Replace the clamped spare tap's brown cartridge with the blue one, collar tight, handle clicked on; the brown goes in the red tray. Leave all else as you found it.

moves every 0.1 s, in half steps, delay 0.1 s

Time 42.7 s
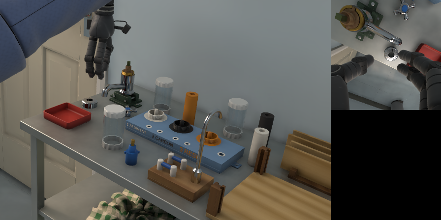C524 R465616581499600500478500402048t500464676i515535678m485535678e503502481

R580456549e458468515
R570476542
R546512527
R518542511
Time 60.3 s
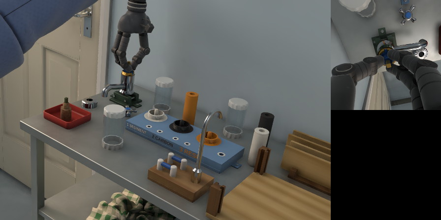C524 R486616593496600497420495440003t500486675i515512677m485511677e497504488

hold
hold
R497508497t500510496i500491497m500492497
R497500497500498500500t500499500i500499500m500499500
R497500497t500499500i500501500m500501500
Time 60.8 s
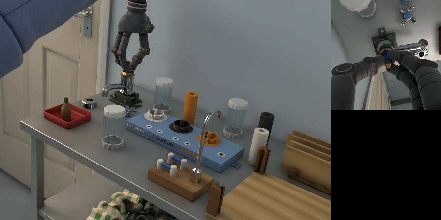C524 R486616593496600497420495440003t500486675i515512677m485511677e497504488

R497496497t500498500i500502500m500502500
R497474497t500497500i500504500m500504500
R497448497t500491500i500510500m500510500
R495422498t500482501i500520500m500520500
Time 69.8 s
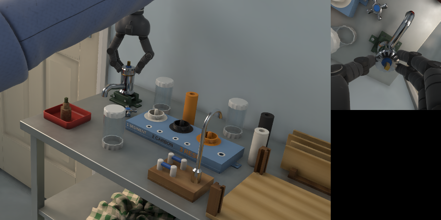C524 R486618592499600499403499525038t500469675i515529677m485530678e508520487

R497500499499594498500e498510505
R497500499499592498500e496506506
R497500499499594498500e497504503
R497500499499594498500e497504503
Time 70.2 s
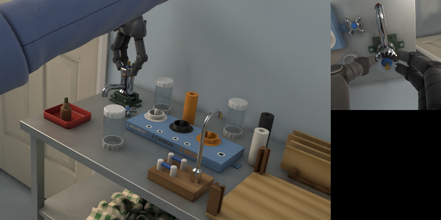C524 R485618592499600500442499582038t500469675i515529677m485530678e509522486

R497500499499592498500e496506506
R497500499500594500500e498506505
R497500499500596500500e496504506
R497500499498582501500
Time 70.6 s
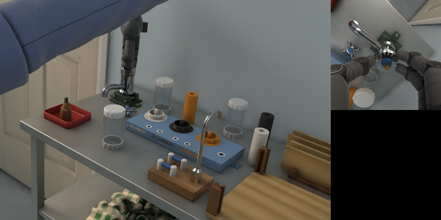C524 R485618592500600501509499600038t500469675i515529677m485530678e509522486

R498498501498546501500
hold
hold
R499498498499498498500t500529489i500477492m500475492e491490504
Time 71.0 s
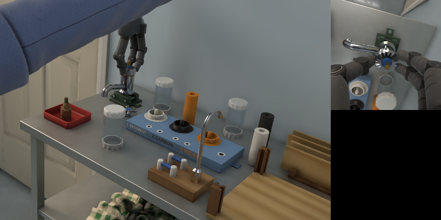C524 R485618592500600501545500589038t500469675i515529677m485530678e510523486

R499498498497496499500t500512497i500490498m500489498e485482507
R500498500497494499500t500499500i500501500m500501500e486490509
R500498500500486500500t500498500i500501500m500502500e494498505
R499498498500452500500t500498500i500503500m500503500
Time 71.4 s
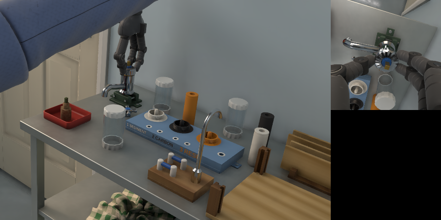C524 R485618592500600500543500590040t500467676i515530677m485530678e508520487

R499498498500418500500t500497500i500504500m500504500
R497496499500406500500t500496500i500505500m500505500e485478505
R497496499500402500500i500505500
R497496499500402500500i500503500
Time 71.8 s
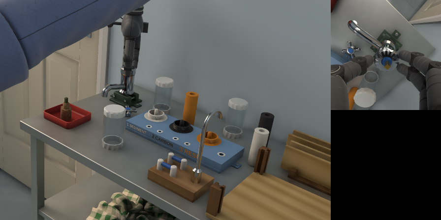C524 R486618592500600500493500600049t500463676i515535677m485535678e507516486

R498496501500402500500e482476504
R498498501500400500500
R498496501500398500500
R497498499502398499500e480472505
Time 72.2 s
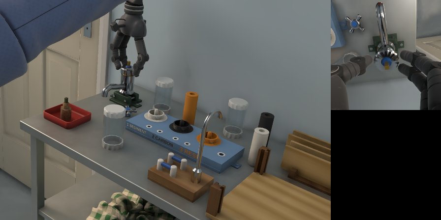C524 R486618592500600500427500568053t500462676i515537678m485537678e503510486

R498496501502398499500i500500501
R496496502502398499500
R496498502500398500500e470472507
R497498499500396500500t500499501
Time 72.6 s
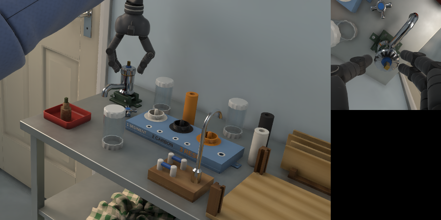C524 R486618593500600500400500497053t500461676i515538678m485537678e499503485

R496496500502394499500
R496496502502394499500e465468505
R496496502502394499500
R496496500500394500500
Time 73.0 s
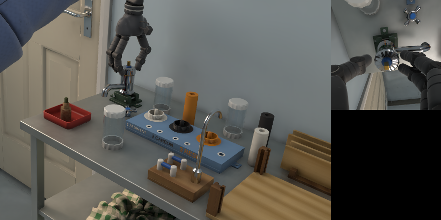C524 R486618593500600500432500426054t500460677i515538678m485537678e492495486

R497496499500392500500
R496498500502392499500
R496498500502392499500e455470508
R495496498502394499500
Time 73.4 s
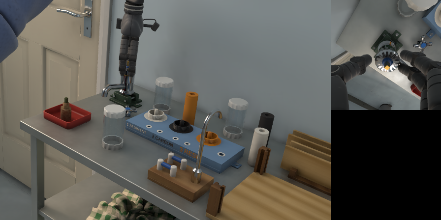C524 R486618593500600500507500400054t500460677i515537678m485537678e484487486

R496496500502400499500e475488507
R496496500500404500500e496504506
R499498498500406500500e503510505
R499498498500408500500e503508505
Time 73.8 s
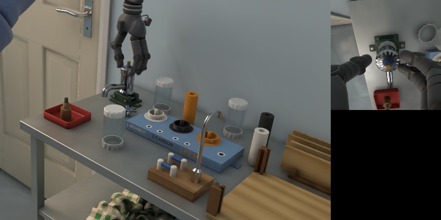C524 R485618593500600500575500434054t500460677i515537678m485537678e477482487

R497498497500428500500e503508505
R496498500500466500500
hold
hold
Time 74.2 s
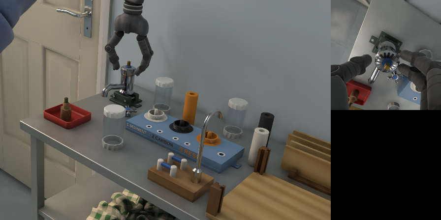C524 R485618593500600500598500478054t500460677i515537678m485537678e477482487

R497496499
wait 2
R497496499
hold
R497496499
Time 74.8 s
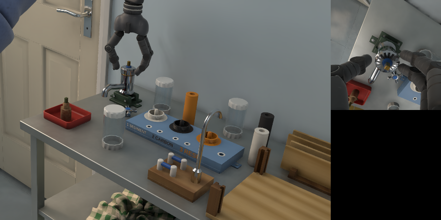C524 R485618593500600500598500478054t500460677i515537678m485537678e477482487

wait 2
Rt500506500i500494500m500495500e508512503
hold
R497498499502502499500t500506500i500494500m500495500
Rt500506500i500494500m500495500
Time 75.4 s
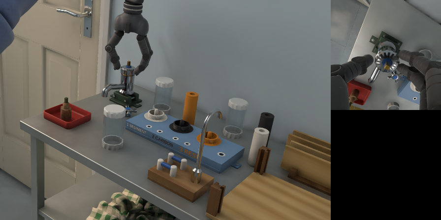C524 R485618593500600500598500478047t500465677i515534678m485534678e478483487

R495496498500504500500t500501500i500499500m500499500
R495498498500506500500t500514496i500489497m500490498
R496498500500508500500t500527490i500479493m500479494
R496498500500518500500t500536484i500470489m500471490
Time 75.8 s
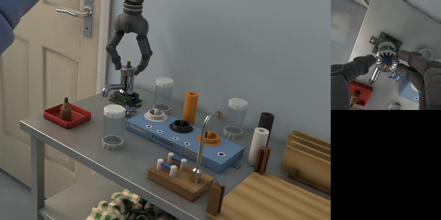C524 R485617593500600500597500475042t500468677i515532679m485533678e479483486

R496496500500554500500
R497496499498588501500t500535484i500470489m500470489
R497496497498604501500
R497496497500610500500
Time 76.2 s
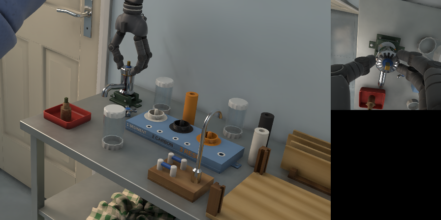C524 R485618593500600500581500441039t500470676i515530678m485532678e483486486

R495496498500610500500
R494496496500608500500
R494496496500608500500
R494496496500608500500
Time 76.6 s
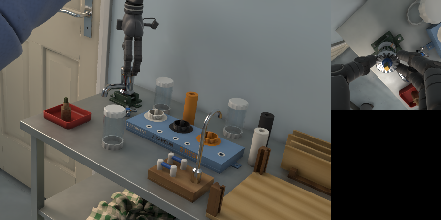C524 R486618593500600500513500401039t500470676i515530678m485532678e492495486

R494496496501608502500
R493496499501604502500
R493496499498602501500e516540510
R493496499498602501500
